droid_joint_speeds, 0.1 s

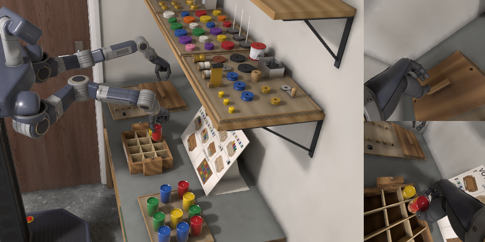R joints -49 89 87 77 -52 -83 -76, 589 -33 950, 0 0 -100, 68 73 0, 25, tips 15 18 124, 15 72 126, 7 45 63, -10 42 56, -22 42 51. L joints 39 80 -59 38 60 -63 -1, 710 421 949, 0 0 -100, -100 -9 0, 16, tips 15 -32 124, 23 -63 125, 6 -62 125, -10 -40 66, -21 -39 60. Torso joints 533. Base. Camera 269 -1533 2026, 23 80 -56, 97 -24 5

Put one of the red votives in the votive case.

[0.01, -0.18, 0.09, -0.02, 0.16, 0.12, -0.07, 0.90, 0.000, 0.000, 0.000, 0.000, 0.000, 0.000, 0.000, 0.000, 0.000, 0.000, 0.000, 0.000, 0.000, 0.000, 0.000, 0.00, 0.00, 0.00, 0.00, 0.00, 0.00, 0.00, 0.84, 0.000, 0.000, 0.000, 0.000, 0.000, 0.000, 0.000, 0.000, 0.000, 0.000, 0.000, 0.000, 0.000, 0.000, 0.000, 0.000, 0.000, 0.000, 0.00]
